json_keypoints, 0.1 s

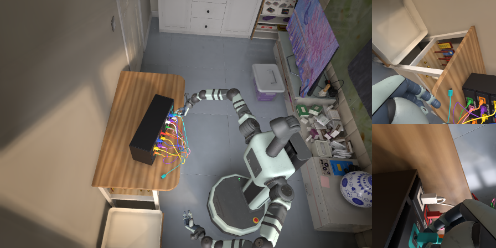R 443 -610 113, 100 5 -6, -8 35 -93, 0, tips 7 31 103, 15 49 106, 5 37 53, -9 36 47. L 556 135 187, -1 -98 18, -50 16 85, 15, tips 12 -20 105, 13 -59 106, 6 -37 62, -8 -34 55. Base. Camera 733 459 1658, -19 -52 -83, -96 26 5
{"right": {"points": [323.6, -615.5, 121.0, 444.0, -613.4, 122.7, 442.5, -606.4, 104.0], "thumb": [6.7, 30.8, 103.0], "index": [15.0, 48.7, 106.3], "middle": [5.5, 37.3, 53.1], "ring": [-9.1, 35.9, 46.7]}, "left": {"points": [556.9, 253.5, 166.0, 547.1, 138.2, 202.3, 564.6, 132.6, 172.1], "thumb": [12.1, -19.9, 104.8], "index": [13.1, -58.9, 105.8], "middle": [5.7, -36.7, 62.1], "ring": [-8.5, -33.7, 55.4]}, "base": [0.0, 0.0, 0.000]}

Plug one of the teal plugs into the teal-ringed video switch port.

{"right": {"points": [329.6, -616.1, 122.9, 450.0, -614.4, 126.0, 448.7, -607.3, 106.8], "thumb": [14.7, 50.8, 95.0], "index": [18.1, 23.7, 94.3], "middle": [5.5, 37.3, 53.0], "ring": [-9.1, 35.9, 46.6]}, "left": {"points": [557.5, 253.3, 165.5, 547.8, 138.0, 201.9, 565.4, 132.4, 171.6], "thumb": [12.0, -20.0, 104.8], "middle": [5.7, -36.8, 62.7], "ring": [-8.5, -33.7, 55.5]}}
